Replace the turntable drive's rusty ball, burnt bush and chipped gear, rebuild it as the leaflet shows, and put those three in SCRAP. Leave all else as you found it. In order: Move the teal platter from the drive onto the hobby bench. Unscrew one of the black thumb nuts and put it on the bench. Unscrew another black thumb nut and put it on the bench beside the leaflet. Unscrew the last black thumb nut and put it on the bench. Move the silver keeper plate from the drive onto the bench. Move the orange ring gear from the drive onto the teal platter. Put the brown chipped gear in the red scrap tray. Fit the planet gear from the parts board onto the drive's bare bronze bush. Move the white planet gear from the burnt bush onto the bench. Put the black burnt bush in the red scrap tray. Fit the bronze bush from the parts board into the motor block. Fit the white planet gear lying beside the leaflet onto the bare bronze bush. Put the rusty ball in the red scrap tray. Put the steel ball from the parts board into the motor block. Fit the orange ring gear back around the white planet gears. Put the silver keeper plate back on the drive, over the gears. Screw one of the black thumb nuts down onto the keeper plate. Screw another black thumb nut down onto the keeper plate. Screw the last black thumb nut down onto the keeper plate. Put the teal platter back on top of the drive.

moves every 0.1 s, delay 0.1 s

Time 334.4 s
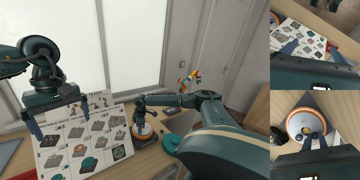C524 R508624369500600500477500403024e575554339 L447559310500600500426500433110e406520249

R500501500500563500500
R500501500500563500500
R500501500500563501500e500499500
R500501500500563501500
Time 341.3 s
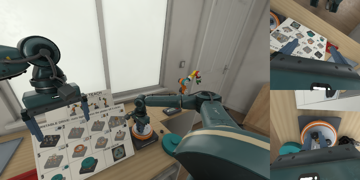C524 R508625369500600500433500574024e575555338 L447559310500600500426500433110e406521249

R500500500500453500500
R500500500500443500500
R500499500500443500500
R500500500500442500500e499497501
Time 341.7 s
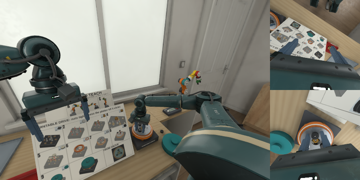C524 R508625369500600500402500522036e575555338 L447559310500600500426500433110e406521249

R499500500500442500500
R499500500500442500500
R500500500500442500500
R501500500500442500500
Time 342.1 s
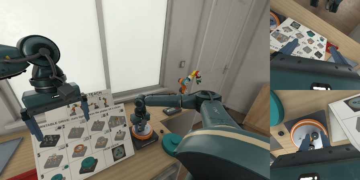C524 R507624369500600500418500442036e575554338 L447559310500600500426500433110e406520249

R501500500500442500500
R500500500500442500500e501496500
R499500500500443500500
R499499500500443500500
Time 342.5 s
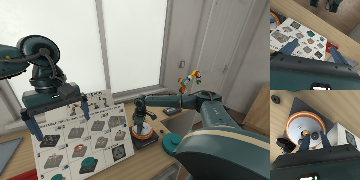C524 R508625369500600500478500403036e575554338 L447559310500600500426500433110e406520249

R500500500500442500500
R501500500500442500500
R500500500501442500500
R500500500501442500500
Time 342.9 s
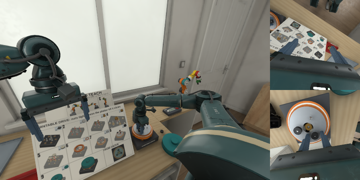C524 R508624369500600500565500424036e575554338 L447559310500600500426500433110e406520249

R500500500500442500500e501496500
R500500500500443500500
R499500501500443500500
R500500500500442500500
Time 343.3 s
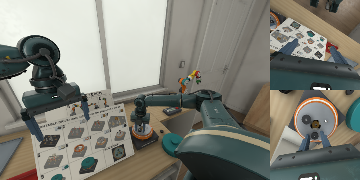C524 R508624369500600500599500486036e575553339 L447559310500600500426500433110e406520249

R500500500500442500500
R500500500500442500500
R500500500500446500484
R500500500500465500500
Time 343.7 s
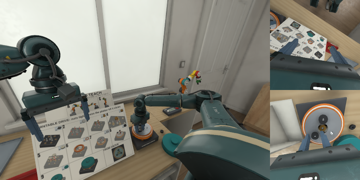C524 R508625369500600500571500571035e575554339 L447559310500600500426500433110e406520249

R500500500500486500500
hold
R500500500500504500500
R500500500500525500495e501496500
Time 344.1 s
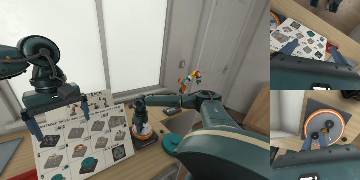C524 R508625369500600500554500584024e575554339 L447559310500600500426500433110e406520249

R500501500500548500500
R500501500500560500500
R500501500500562500500
R500501500500563500500
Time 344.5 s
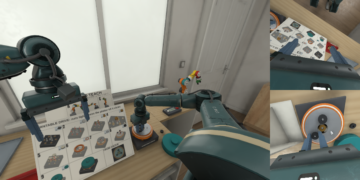C524 R508625369500600500595500532024e575554339 L447559310500600500426500433110e406520249

R500501500500563500500
R500501500500563500500
R500501500500563500500e501497500
R500501500500563500500
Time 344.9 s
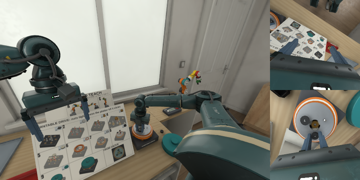C524 R508625369500600500584500446024e575554339 L447559310500600500426500433110e406520249

R500501500500563500500
R500501500500563500500
R500501500500563500500
R500501500500562500500
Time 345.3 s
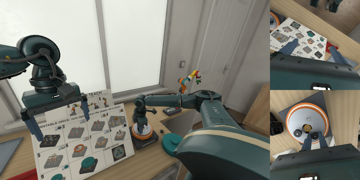C524 R508624369500600500521500402024e575554339 L447559310500600500426500433110e406520249

R500501500500563501500
R500501500500563501500e500499500
R500501500500562500500
R500501500499563500500
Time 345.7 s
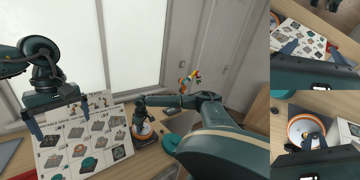C524 R508625369500600500429500430024e575554338 L448559310500600500425500433110e406520249

R500501500499563500500
R500501500500563500500e501498500
R500501500500563500500
R500501500500562500500
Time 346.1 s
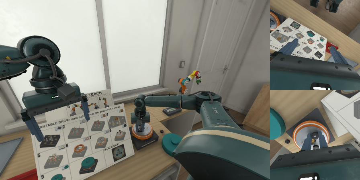C524 R508624369500600500401500512024e575554339 L447559310500600500426500433110e406520249

R500501500500558500500
R500501500500538500500
R500501500500516500500
hold
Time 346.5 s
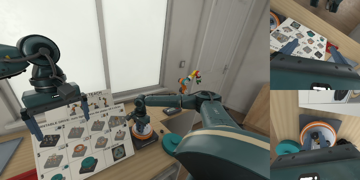C524 R508624369500600500428500570024e575555339 L447559310500600500426500433110e406520249

hold
R500500500500474500512
R500500500500449500500
R500500500500438501500e500498500
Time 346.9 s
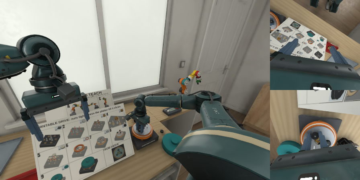C524 R508625369500600500422500563030e575555338 L447559310500600500426500433110e406520249

R500500500500438500500
R500500501500438500500
R500500500500437500500
R500500500500437500500
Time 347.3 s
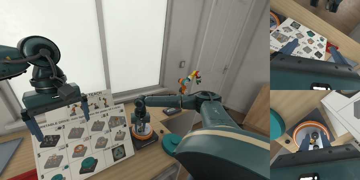C524 R508625369500600500405500468036e575555338 L448559310500600500426500433110e406521249

R500500500500437500500e501497500
R500500500500437500500
R500499500501437500500
R500500500501437500500
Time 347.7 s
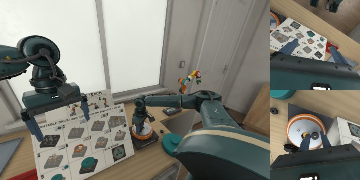C524 R508625369500600500456499410036e575554339 L447559310500600500426500433110e406520249

R500500500500438500500
R500500500500438500500e499497501
R500500500500437500500
R500500500500437500500
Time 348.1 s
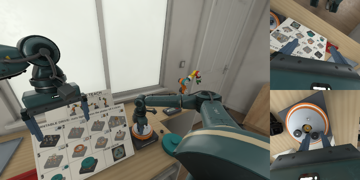C524 R508625369500600500552500415036e575553339 L447559310500600500426500433110e406520249

R500500500500437500500
R500500500501437500500
R500500500501438500500
R500500500500438500500e501496500
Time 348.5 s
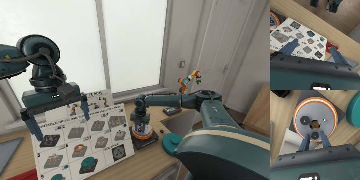C524 R508624369500600500599500488036e575554338 L447559310500600500426500433110e406520249

R500500500500438500500
R500500500500437500500
R500500500500441500484
R500500500500462500500
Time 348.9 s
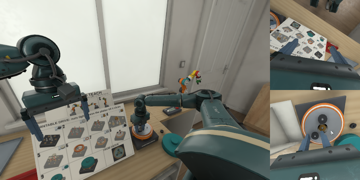C524 R508625369500600500572500569036e575553339 L447559310500600500426500433110e406520249

R500500500500485500500
hold
R500500500500504500500
R500500500500523500500
